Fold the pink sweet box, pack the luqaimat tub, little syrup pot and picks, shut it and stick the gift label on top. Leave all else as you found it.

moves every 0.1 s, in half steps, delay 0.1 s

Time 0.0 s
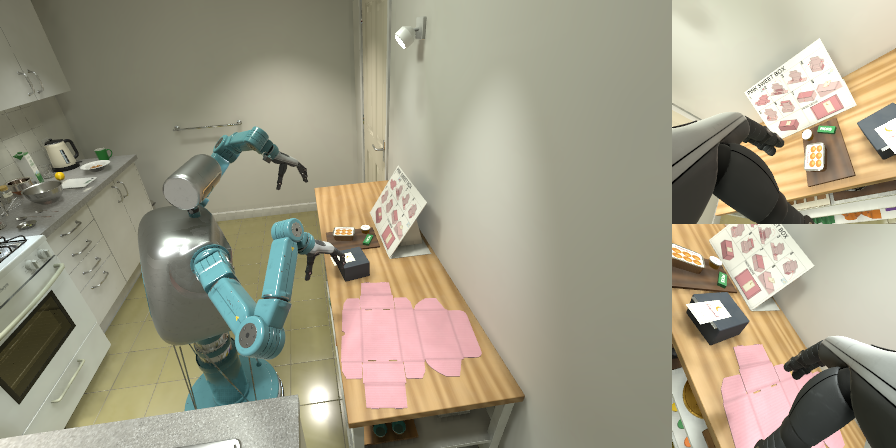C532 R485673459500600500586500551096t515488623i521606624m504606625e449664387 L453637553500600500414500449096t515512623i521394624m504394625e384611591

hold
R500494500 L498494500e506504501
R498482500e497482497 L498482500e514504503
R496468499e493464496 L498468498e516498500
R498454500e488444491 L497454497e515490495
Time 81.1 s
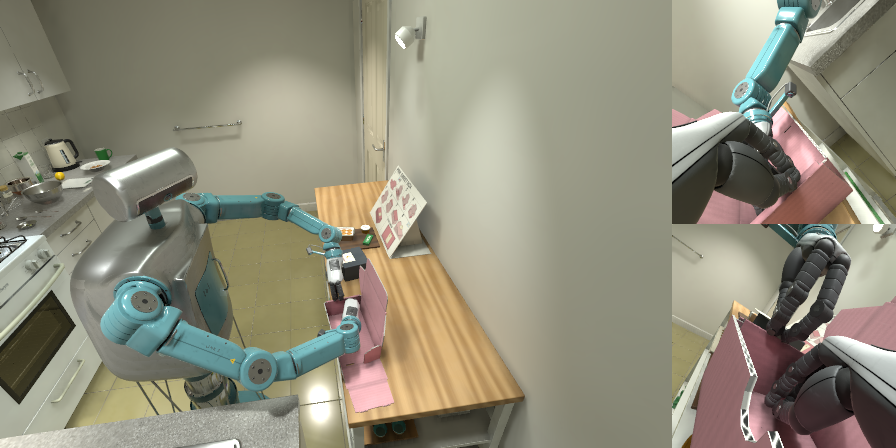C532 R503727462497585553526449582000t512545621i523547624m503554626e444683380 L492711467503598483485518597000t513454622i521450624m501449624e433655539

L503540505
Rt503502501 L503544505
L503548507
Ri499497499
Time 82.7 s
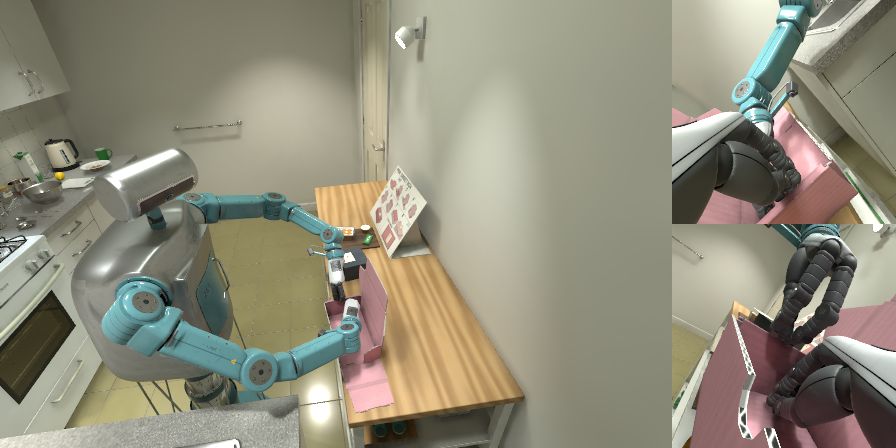C532 R503727462496585553526449582000t512547622i521549625m504554626e444683379 L493711466503599483484517597000t512448620i521454623m501449624e434654538

L499520506t508475484i498518489
L498526508t506481490i498514493m503508496
L498530510t504488494i500510496m503506497
L497530512t503496497i500505498m503503498
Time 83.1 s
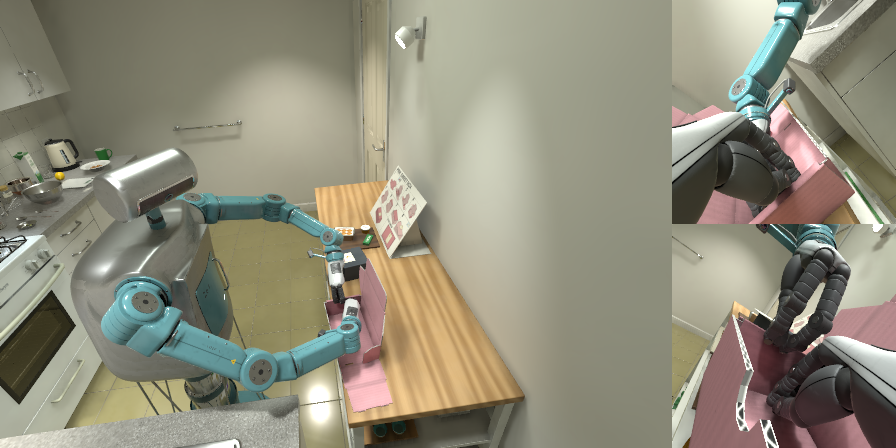C532 R503727462496585553526449582000t512547622i521549625m504554626e444683380 L493714466503598483484517597000t513448620i522452624m502449625e434655538

L498520510t502494496i497507497m502506497
Lt502490494i495508496m501507496
Li496511494m501508496
L501510506t503489494i497512493
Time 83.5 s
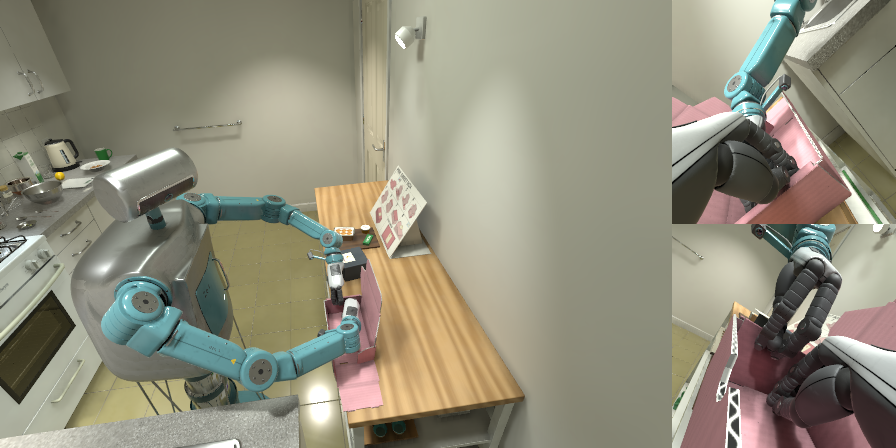C532 R503727463496585553525449582000t512548622i521549625m504554626e444683380 L492716467503598483484517597000t515443617i523454623m504449624e433657538

L501506504t503490495i496512493
L503490505t504502501i500501498m500500498
L503472505t503524507i501482503m500486501
L502458500t501536507i500475503m500479501
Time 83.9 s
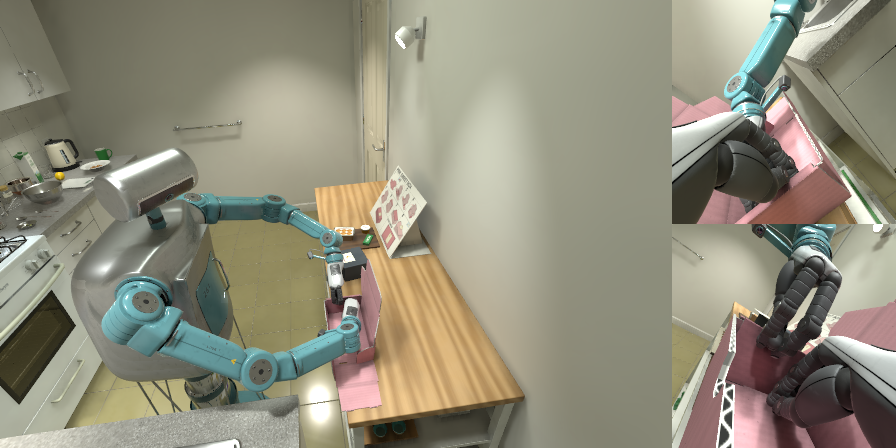C532 R503727463496584553525449582000t512547622i521549625m504554626e444683380 L492715467502599483484517597000t514442617i522453622m504448624e433657538

L502462500t501537508i501477503m500483501
L503480505504500501500t501538509i502475505m500486502
L505496513506500501500i499487502m501493501
L507502516508502502500
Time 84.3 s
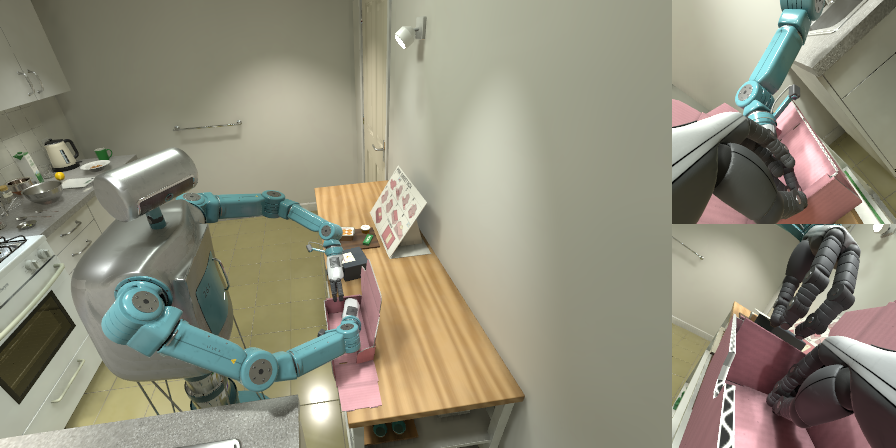C532 R503727463496585553525449582000t512547622i521549625m504554626e444683380 L492708468503599485484515598033t515477624i523429625m503429625e434653540

L507502516508502502500
L505502515508502502500
L505504515508502502500
L506504518508502502500
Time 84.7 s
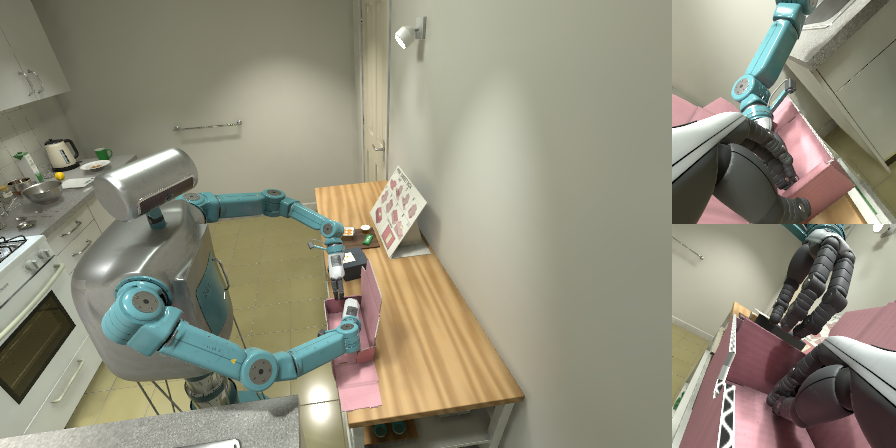C532 R503727463496585553525449582000t512547622i521549625m504554626e444683380 L493708471501600490485510598040t515481624i521426626m504426626e434651540

L507504516508502502500
L505502515508500502500e504486499
L505502513506500501500e504486499
L504502509
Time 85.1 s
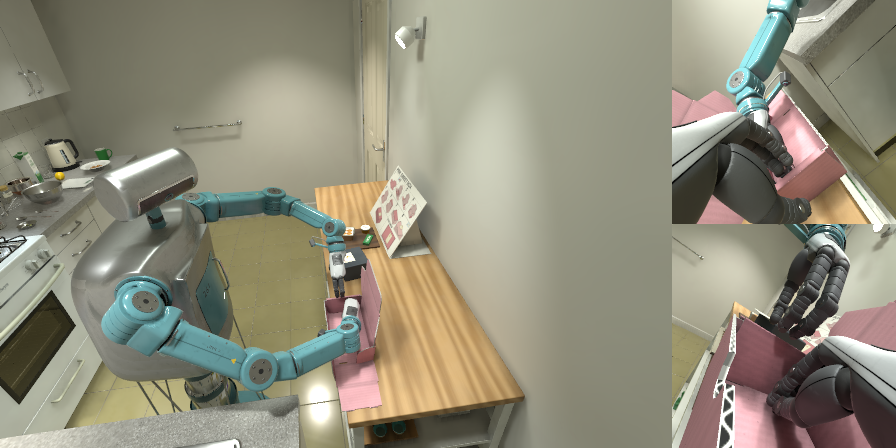C532 R503727463496585553525449582000t512547622i521549625m504554626e444683380 L494708475500600496486504599040t515481624i521426626m504426626e435649539

hold
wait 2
L504506501
L503512503500502500500
L503514503
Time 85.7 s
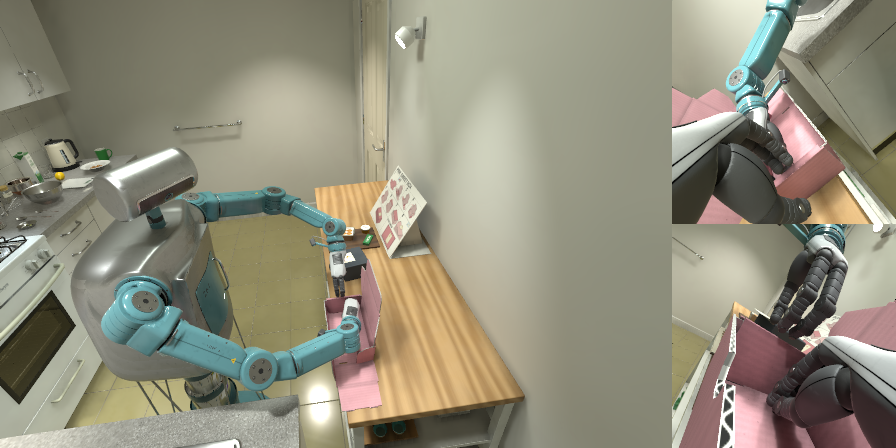C532 R503727463496585553526449582000t512547622i521549625m504554626e444683380 L494709476500600497486503599040t515481624i521426626m504426626e435649539

L503514503500502500500
L503514503
L501520504
L501524504m499499500
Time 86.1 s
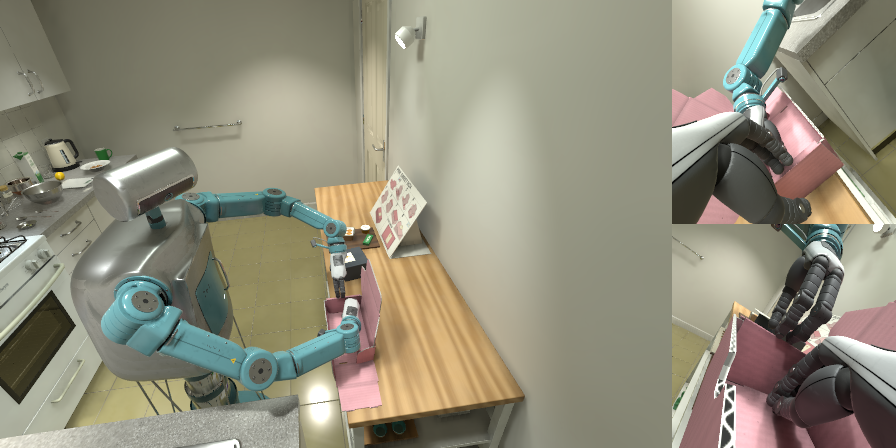C532 R503727463496585553526449582000t512548622i521549625m504554626e444683380 L494711476501600496487504599040t515481624i521426626m505427625e435650539

L503530507i500499500m499498501
L502536509
L502540511505500503500i500498500m499497501
Lm499496502
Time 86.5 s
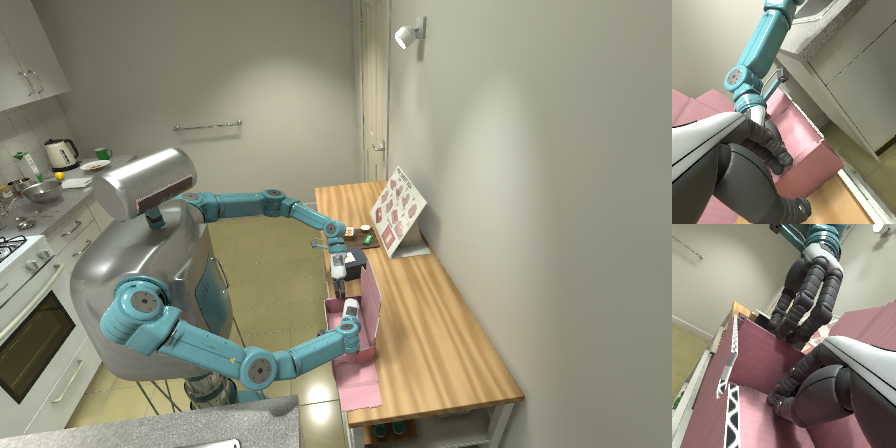C532 R503727463496585553526449582000t512548622i521549625m504555626e444683380 L494711476501600494488506599039t515481624i521427625m504428624e435651539

Li500498501
L500538510i500498501m499496503
Li500497502m499495504
hold
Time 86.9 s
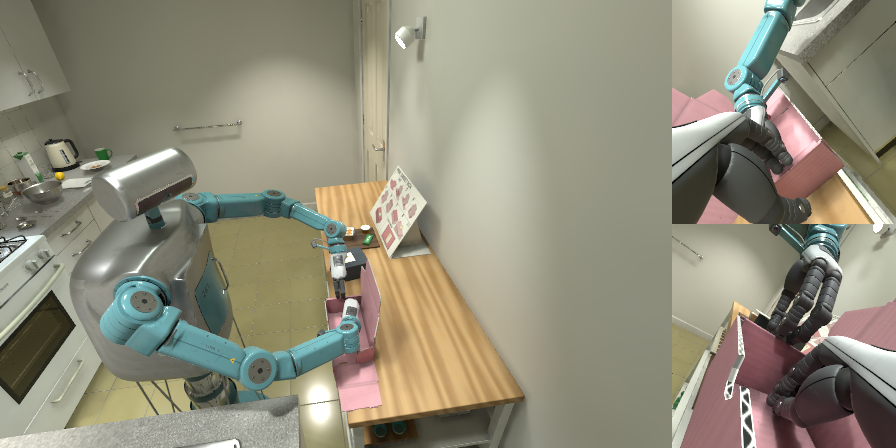C532 R503727463496585553526449582000t512548622i521549625m504555626e444683380 L494711476501600493488507599040t515481624i521426624m504427623e435651538

R501518496 Lm499495504
hold
R502508492 Lm499495504
R502484482e506496464
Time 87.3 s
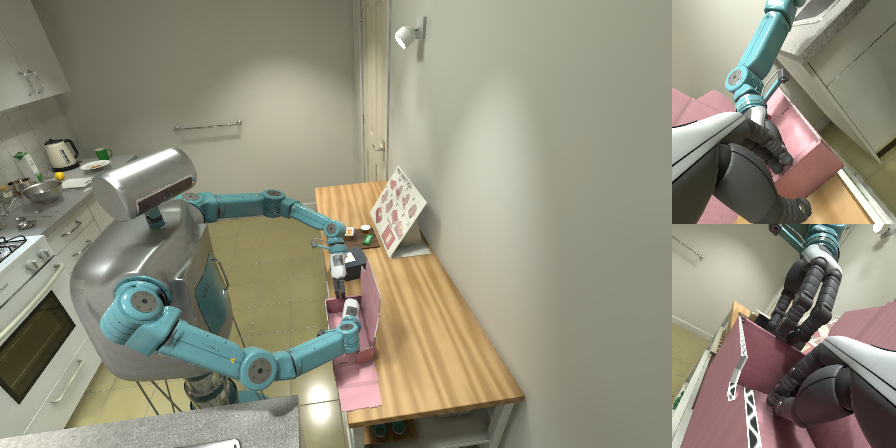C532 R503727462496585553526449582000t512548622i521549625m504555626e444683380 L494711476501600493488507599040t515481624i521426625m504426624e435651539

R505466470493504503500
R506464456485514503500t504503499 Lm498494504
R503480443479522503500t504504499m501495498
R499492432477526503500t504505498i499495498
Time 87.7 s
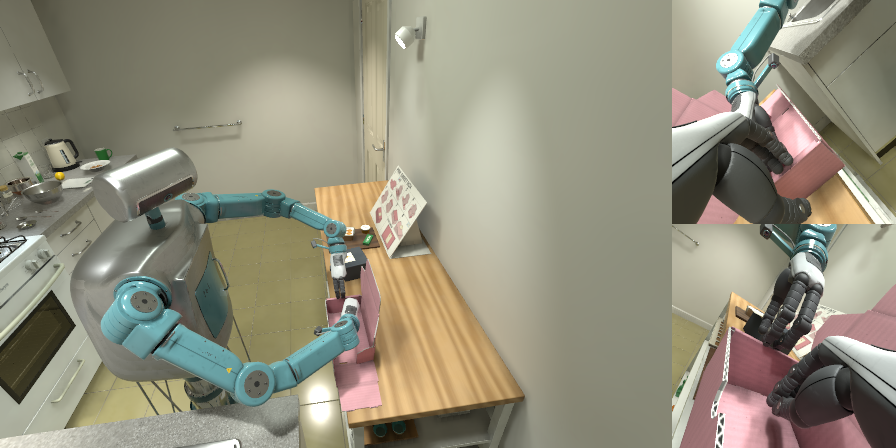C532 R503722454499589546532457584000t512546623i521549625m504554626e445681369 L494711476501600493488507599040t515481624i521426626m504426624e435651539

R496502425474528504500t504506498i499494498
R493508421474528504500t504507497i499494497m500494497 Li501497500
R494514427472528504500t505508497i499493497 Lm498493505
R496522438472528504500t504502500i500498499m500496498
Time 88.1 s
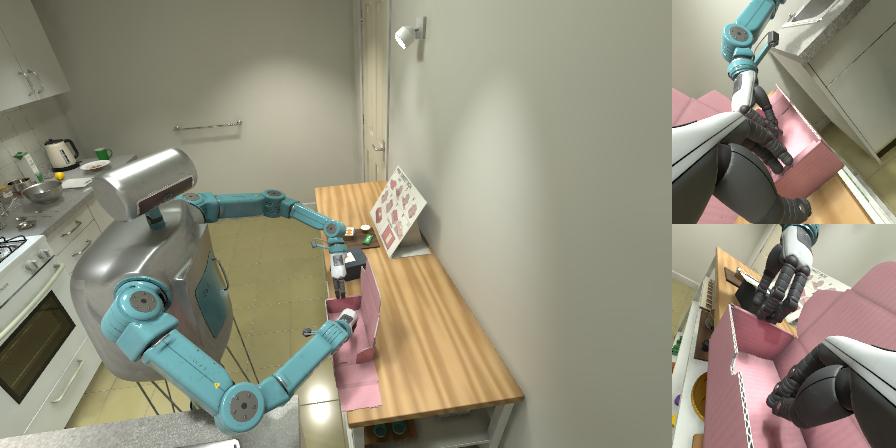C532 R501722437505596528549473583000t511547622i521548625m504553626e443676351 L494711476501600493488507599040t515481624i521426625m504426624e435651539

R500526453476524505500t503499500i501500500m500497498
R504530472485516503500t503499500m500497499
R507532489491508502500t503499500m500498499 Lm498492505
R504534499i499500500
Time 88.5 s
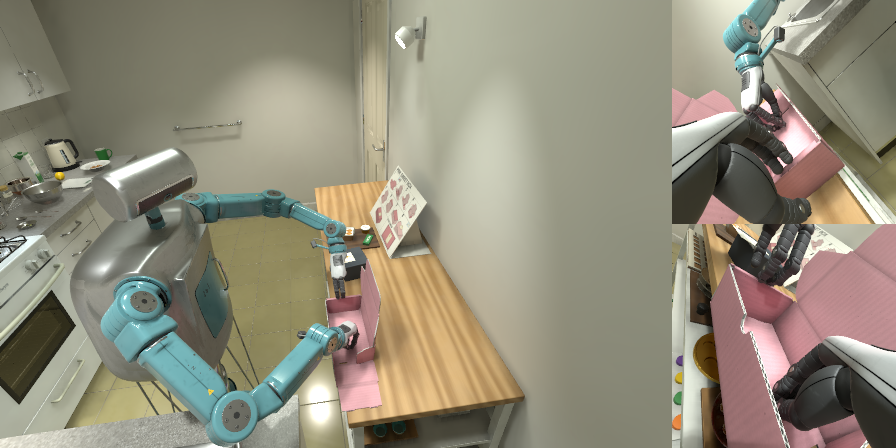C532 R500727428506599514562486577000t512545623i522549625m503553626e441675345 L494711476502600493488507599041t515481624i522424626m504427624e435651539

R502536498i500500501 Li499501500
R503536497t504513495i499492497m501495498 Li499502500m498491506
Rt504517493i498488494m501493497
Rt504517492i498488494 L502540509i500502500
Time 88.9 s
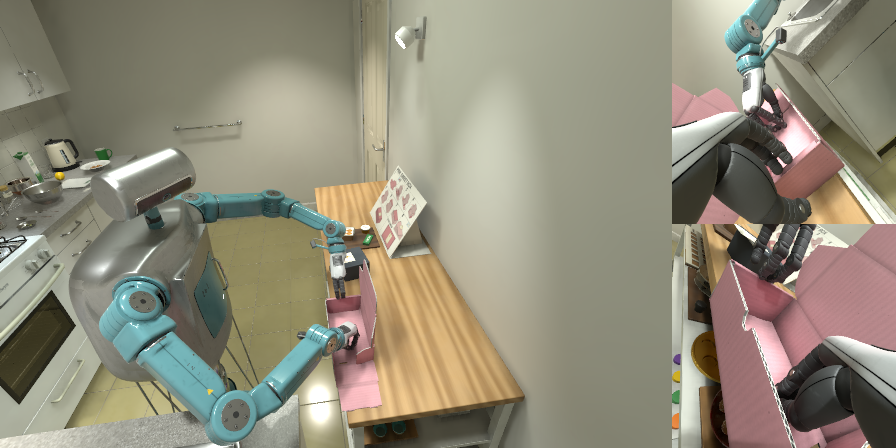C532 R501727429507599514562485577000t512546622i522547624m504552624e440676346 L494711476502600493488507599041t515481624i521424626m504427625e435651539

Rt505518492m501493497 Lm499490505
Rt506519492i499490494m501492497 L502528509t500496500i500505500m500503502
Ri501489494 L503500507i500506500m500505501
Rt507520491 L505478515505494507500t500496500i500503500m500506500
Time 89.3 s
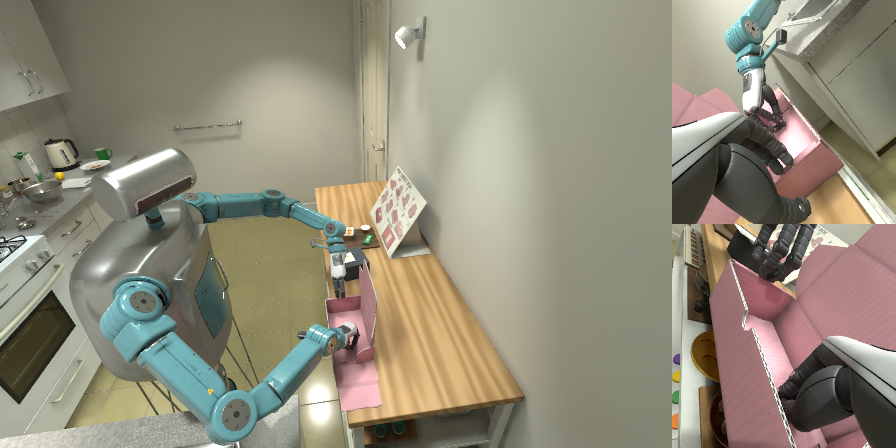C532 R501728429507599514562485577000t511547622i520544623m504552624e440676346 L494711476502600494488506599038t515480624i521427626m504427626e435651539

Rt507521491i499489494m501491497 L508464539498482508500t500496501i500499500m500508499
Rt506521490m501491497 L511460552492472508500t500497500m500507499e477476538
Rt506521489i498488493 L518470549488468510500t500496500m500506499
Rt506522488i498487493m501490496 L526478541486466509500t500495500m500506500
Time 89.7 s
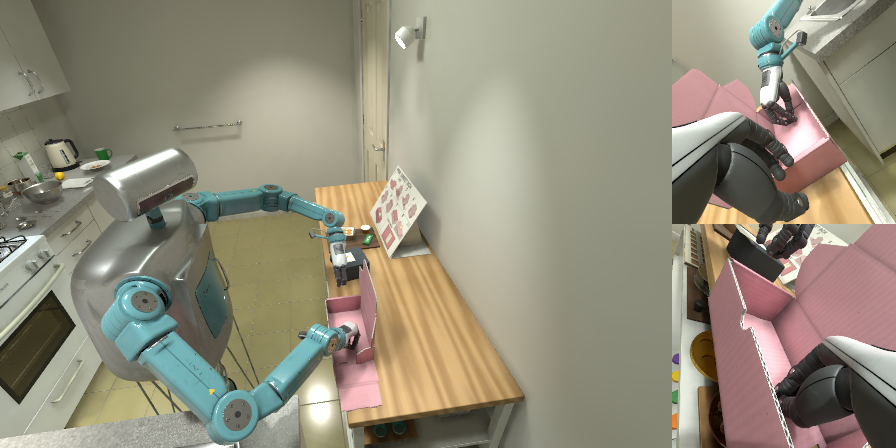C532 R501728429507599513562485577000t512549622i521545623m504551624e440676346 L495703484497600491473508596029t515475624i521428626m504436625e432648544

Rt506523488i498486492 L531484536486466509500m500505500
Rt507523487 L536484533488466510500t500496500m500505500
Rt507524487i498485492 L539488529488468510500t500495500m500505500
Rt507525486i498485491m502490496 L541490526486468509500t500495500m500505500
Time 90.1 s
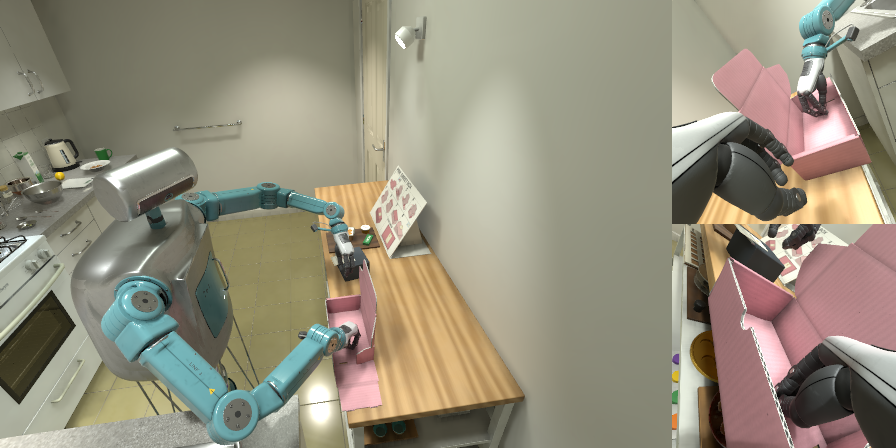C532 R501728429507599514562485577000t512550621i521544623m503551623e440676346 L501699491494598480450515585021t515470625i521427626m504442625e429647548

Ri498484491m502489496 L542494522486466509500t500495500m500505500
Rt507526485 L545494518488466510500t500495500m500505500
Rt506527484i498483490m499489495 L546494514488466510500t500495500
Rt506528483i498482489m498488495 L547496511486466507500t500495500e510496490
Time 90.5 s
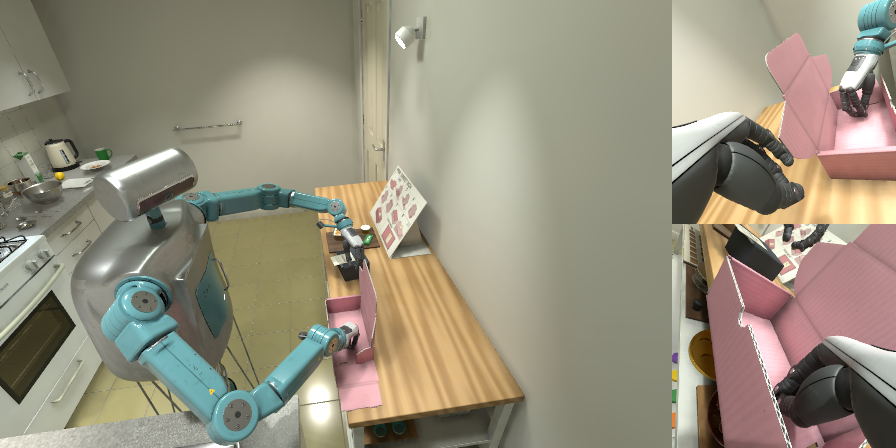C532 R502728428508599513562485577000t514550621i521545623m506551624e440676346 L510697495494595468429518568012t515464625i521427626m504448626e430648547

Ri498482489 L545500508486466507500t500495500
Rt508528482i498482489 L544500504488468508500t500495500
Rt508529482 L541502499488468510500t500496499i500505499m500501499
Rt508529481i498481488m503489495 L537504482488472508500t501485494i500514497m501505497
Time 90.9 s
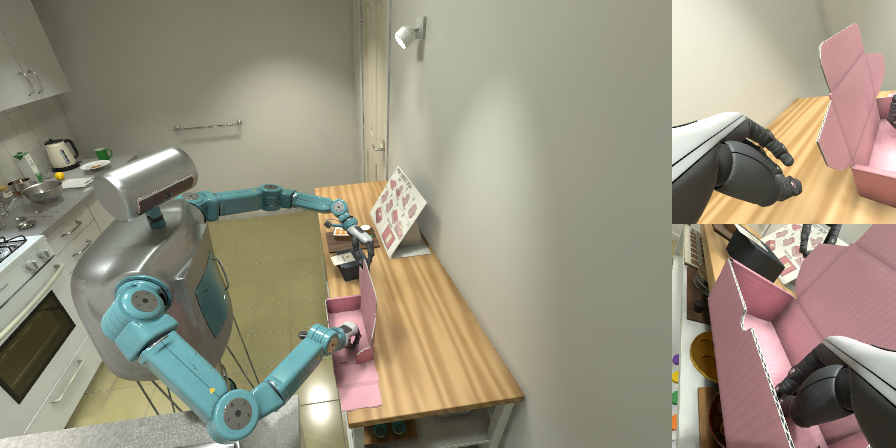C532 R501728429507599514562485577000t512551621i520543622m502550623e440676347 L519696496497591458414519547005t515459625i521427626m504450625e432647544

Rt509530480 L528506447t500499500i500505500m501500500
Rm503488495 L512504429500496500500i500503501m500499501
L491502441502498498500t499504502i500501501
L471500465503494497500i500505500e488470528
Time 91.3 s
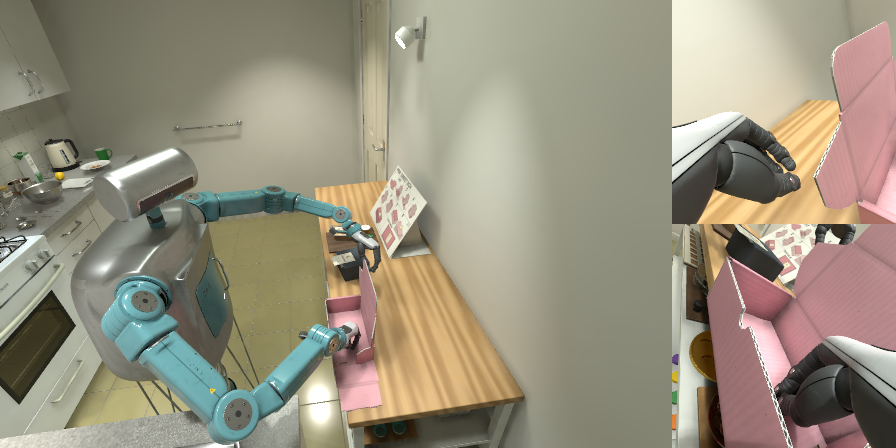C532 R501728429507599514562485577000t512552620i521543622m503550623e440676346 L523696485499589454409519537000t516456624i521435626m504450625e435647540

Rt508529481 L453500481504490493500i500506500
Rt507524485i499485492m503491497 L443500489504486491500i500505500
Rt505518490i500490496m502493499 L447504490503488495500i500505500e478440532
Rt503511494i501494498m501496500 L462506485503490497500i500506500e488470516
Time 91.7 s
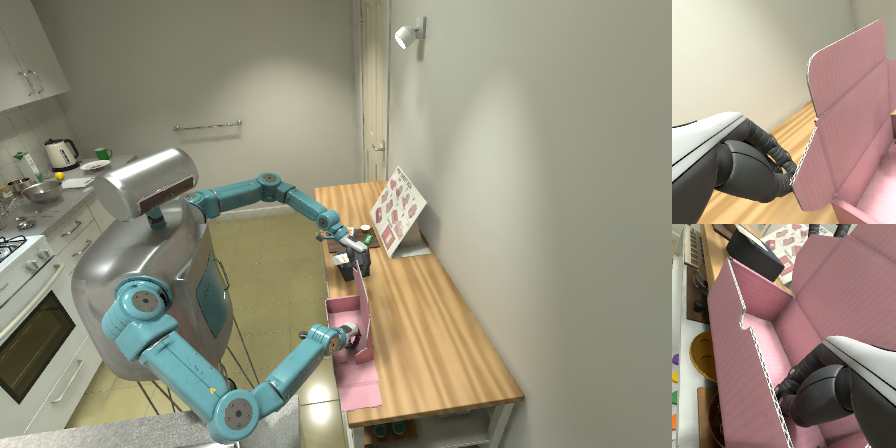C532 R502728429507599514562485577000t512552620i520542622m503550623e440676347 L513696482508590458408523531000t516456624i521441626m504449626e431638548

Rt502504498i503499500m500497501 L474510480503492497500i500505500e487508513
Rt500497500i503503501m501500502 L478510479503492495500i500506500e482536514
Rt499495501i501506502m500502503 L482508482503490495500t500497499i500503499m500502499e481552512
Rt498495501 L483506484503488495500i500503498m500501499
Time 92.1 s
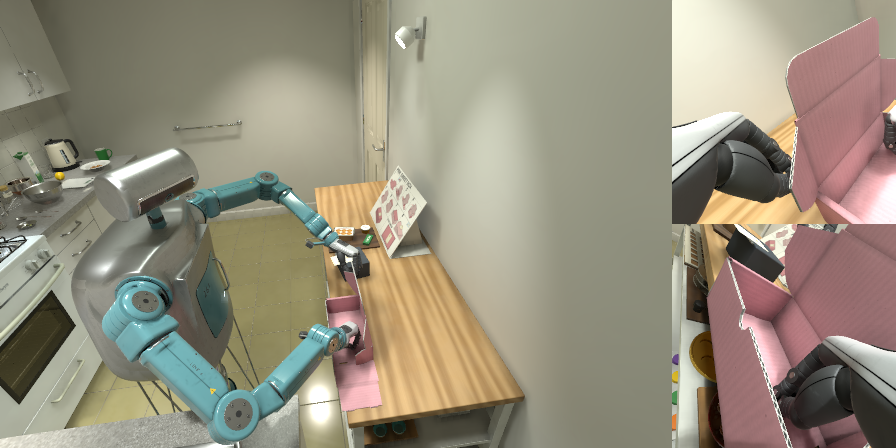C532 R502728429507599514562485577000t513550620i524543623m503549623e441676346 L507697478514591460407526526000t515457624i521446627m504449626e428637551

Rt498496501m499503503 L485510476504486491500t500498499i500502498
Ri502504502 L487514458508480483500t501492497i499506497m500502499e489584485
Rt497496501 L495514441509474477500t504470484i498521489m501510494e502592464
Ri503505502 L510510437508472473500t506460475i498527485m501514492e517580444
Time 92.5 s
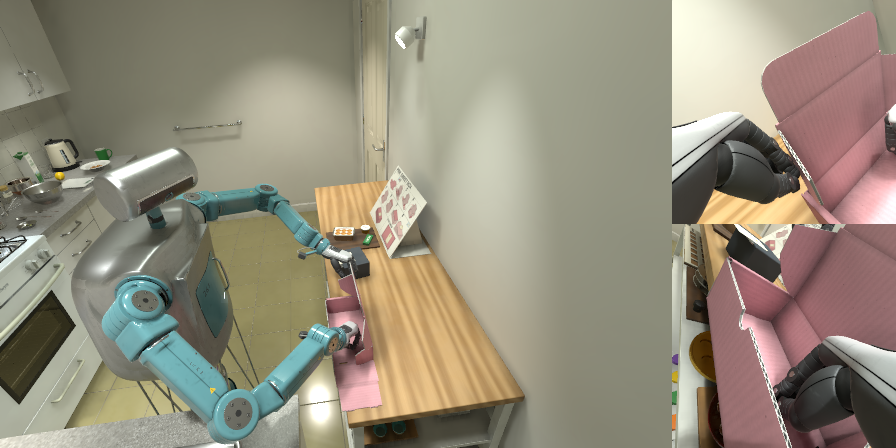C532 R502728429507599514562485577000t513549620i523545624m503549623e440676346 L504699473527590467407534515000t515455624i521447625m504450625e425651551

Rm499504503 L528502441508474475500
L544502452509478479500t507464477i498526485m501512493
Rt496496500 L553506465508482483500
Ri503504501 L555510475507486485500
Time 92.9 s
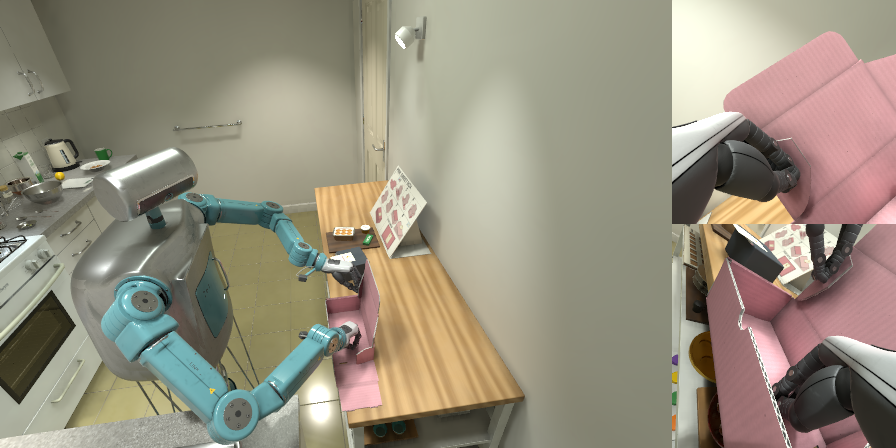C532 R502728429507599514562484577000t513549620i524545624m503549623e440676346 L510699462547586479413549502000t514451622i521448625m505452624e429664538

Rm498504503 L529508488t505473484i498520489m500509495
Rt496496501 L479500510499506506500t503480489i499515493m500506497
Ri503506502m498505504 L448496529494516517500t502488493i500510496m500503499e473472564
Rt496496501i503506502 L451500542491522521500t501497497i498504499m501500500e469460573
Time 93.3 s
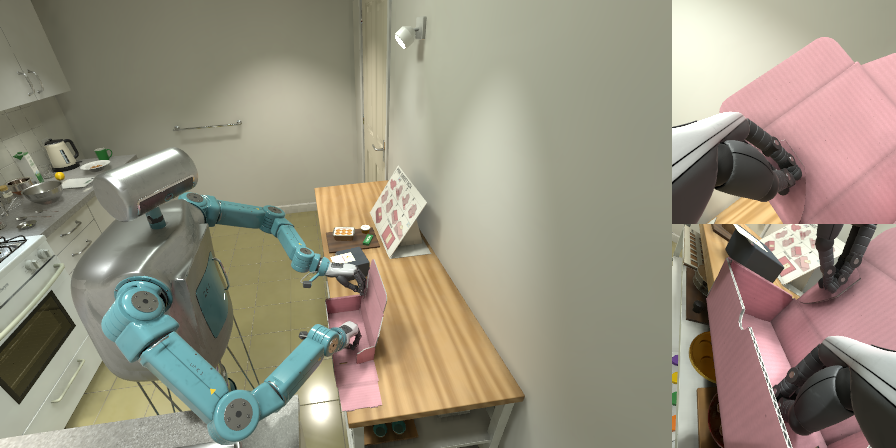C532 R502728429507599514562484577000t513548619i524544624m502548622e440676347 L511699462549585480413550501000t515446620i525453623m503453624e431666534

L468504544491522523500t499507502i498494502m500500501
L479502547492522525500t499510503i499494502m500497501
L483492547493520521500t499510503i501495502m500497501
Rt496495501 L481480547495516515500i501496503m500497501
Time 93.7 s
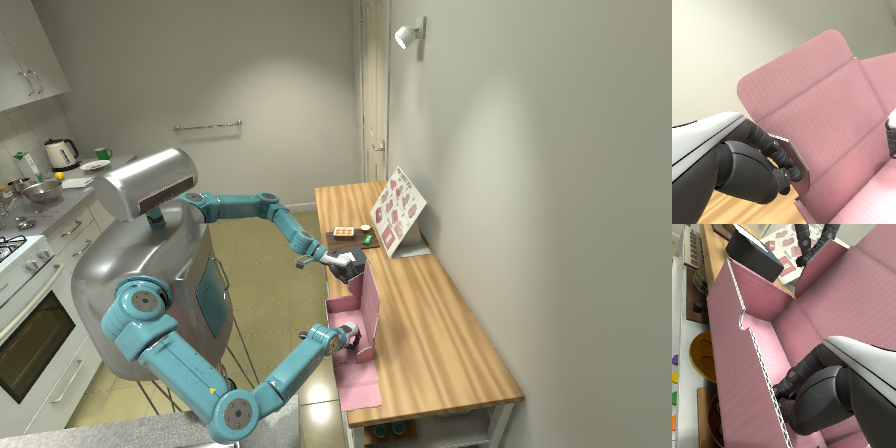C532 R502728429507599514562484577000t513548619i524545624m502549623e440676346 L504699471531590469408536513000t514446618i523451624m503453624e425658547

Rm498506505 L481478537496510509500t498510503i501496503
L489488520i501496502
Rt497495501 L499498506500502502500t497510502i501496501m499497502
Li502495501
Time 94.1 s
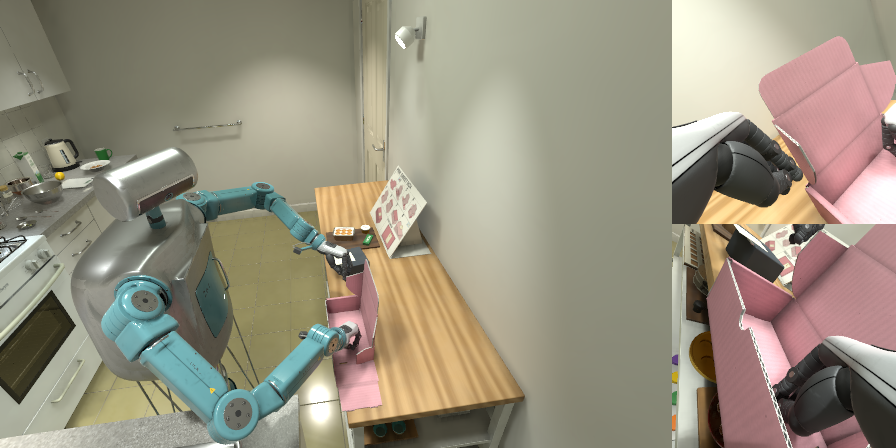C532 R502728429507599514562484577000t513548619i524545624m502548623e440676346 L500695477524590465407532517000t514447618i523450626m504453624e421650555

hold
Rt497495501 L500504498t497509502
L473508482508508502500t496509502
Rm497507505 L441514460516520504500i502493502e504488501
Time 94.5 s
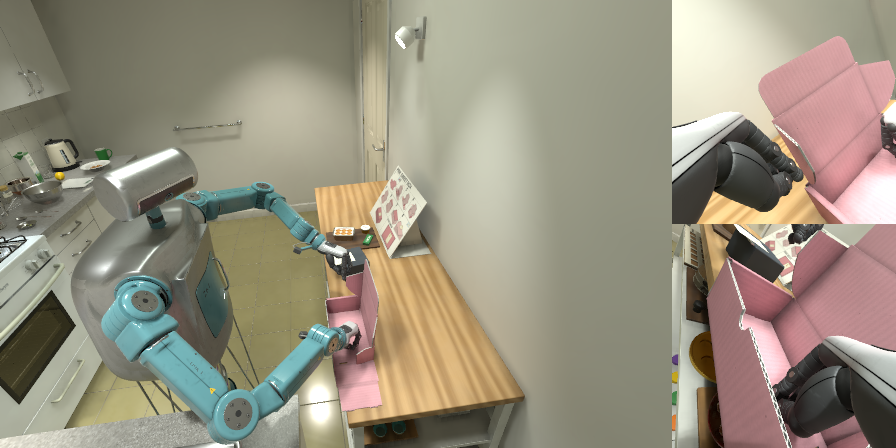C532 R502728429507599514562484577000t513548619i524545624m502548623e440676347 L499696477523591465407531519000t514449617i524451625m503454624e421650555

Rt496495501 L440520437520528504500t496508502
L464524416521530505500
L492536406523528505500
L517546407521526505500
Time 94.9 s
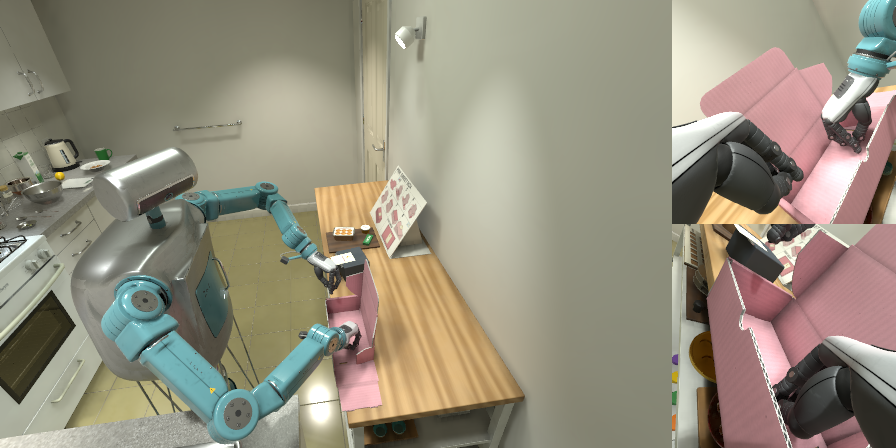C532 R502728429507599514562485577000t513547619i524545624m502548623e440676347 L488700462515596475412524541000t514449616i524451625m503454623e426648551

L535560420520526504500e567498411
Rt496495501 L543572436518524504500
L539578462512518501500i501497500
L526578483506510501500
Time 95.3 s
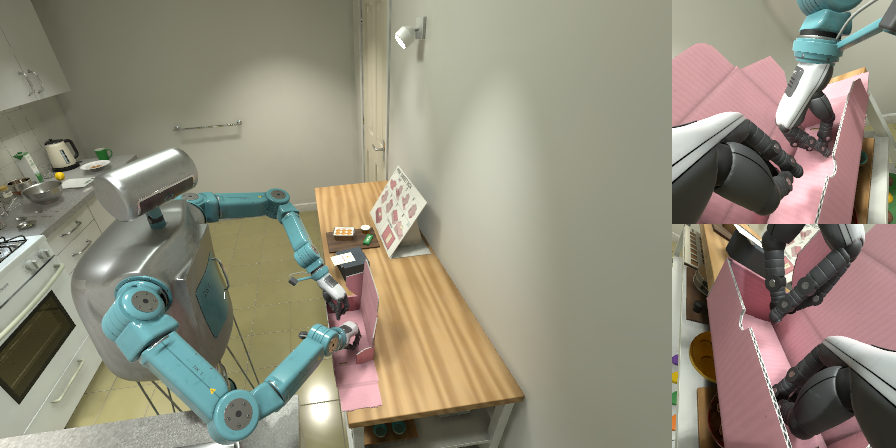C532 R502728429507599514562484577000t513547618i524545624m502548623e441676347 L495714447509599487421515559000t514450616i525446627m503454624e439649533

Rt497495501 L513568497
L508556500
L504544499
Ri503506502 L504534501
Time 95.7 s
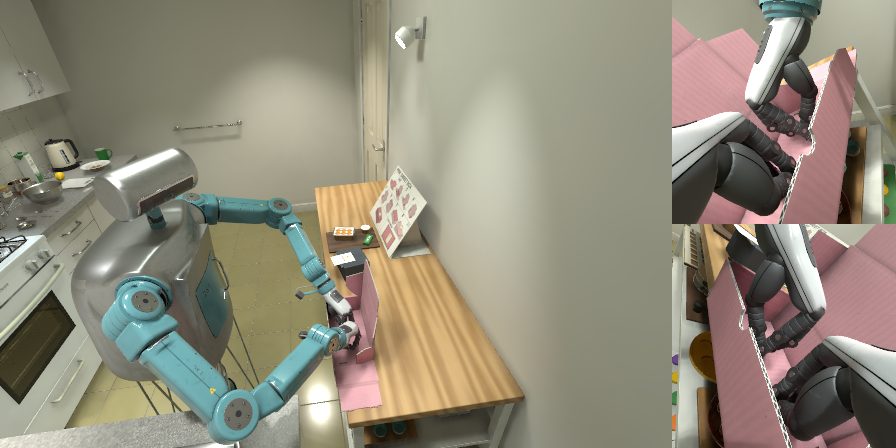C532 R502728429507599514562484577000t513546618i525545624m502548623e440676346 L497727446508599488422513561000t514451617i525448626m503454624e441655525

Rt497496501 L502524500
Rm497507505
hold
hold
R497510487t497496501i503506502m497508505
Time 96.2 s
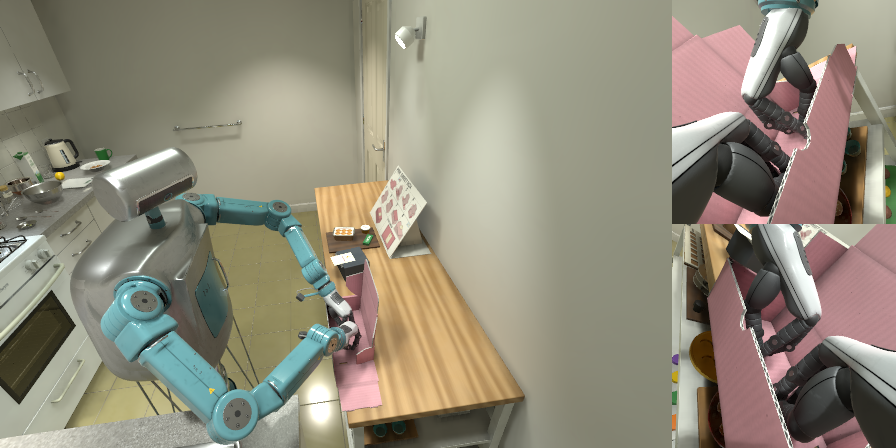C532 R501728429508599514562484577000t512545618i525546624m502549623e440676346 L498728446509599487422515561000t515452617i525449626m504455622e440657525

R498488481t497486502i503514503m497516506
R503468478t499474503i501524504m498524504
R505450485t501472502i500528502m500524501
R505446485t503480502i499523501m501516499
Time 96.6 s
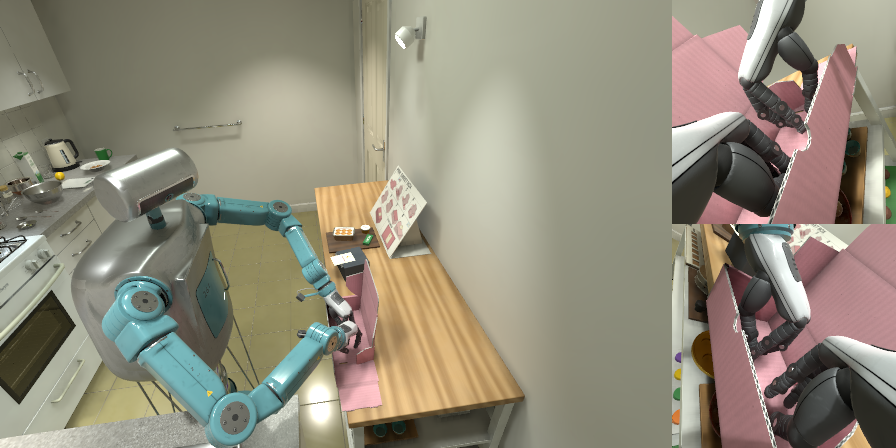C532 R501723426506599512562487577023t510527621i527561628m499569629e440674344 L498728446509599487422515561000t515452617i525449626m504456622e440657525

R505448485498498500500i498514499m502509498e508470481
R515460477493488494500t502497501i498508497m503503498e512466482
R523472472489476487500i497505497 Le501504494
R528478467485470484500t501501501i498502498m502500499
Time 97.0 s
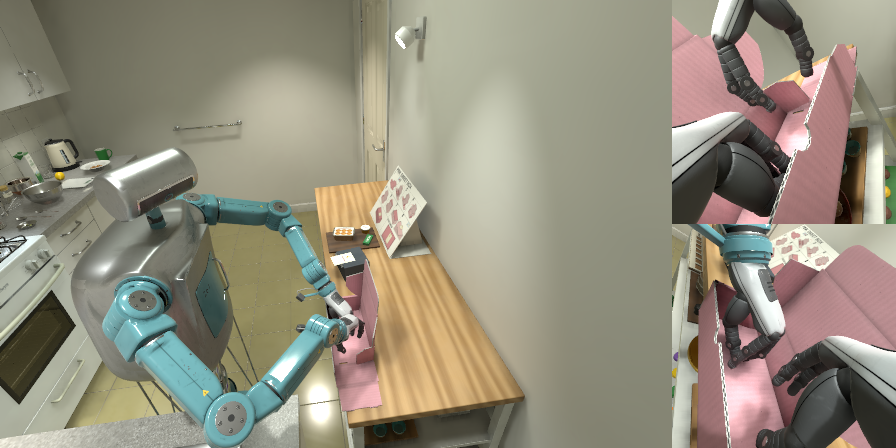C532 R503713421508599509557487581051t513513623i525578628m502581627e442668340 L498728446509599487422515561000t515452617i525449626m504456622e440657525

R525478469485472484500t501501501i498501499m501499499 Lm498494504
R517480471498492489500
R506480475513514497500
R498484471518524500500 Lt496505502
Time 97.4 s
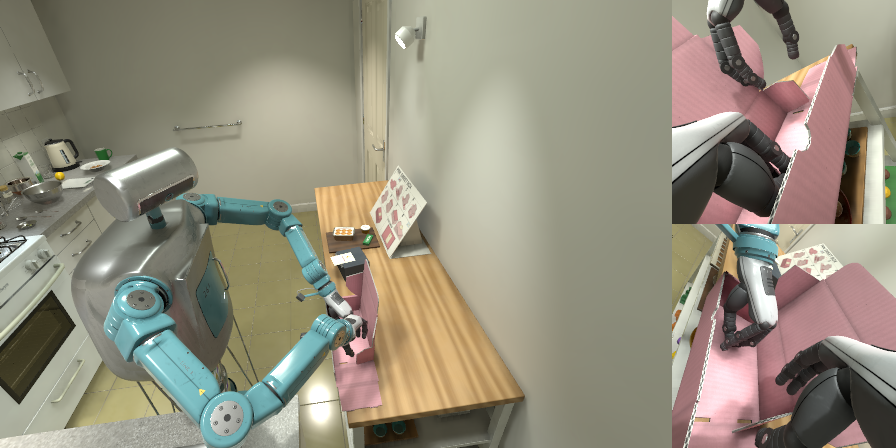C532 R507708415517598506546486588051t514514624i522580626m503580626e443663337 L498728446509599487422515561000t514452617i525449626m503456622e441657525

R497488469521526499500t501501501i499500500m501499500
R497496467523526499500
R499502467523526499500i499500499
R500506471521526499500t501500500
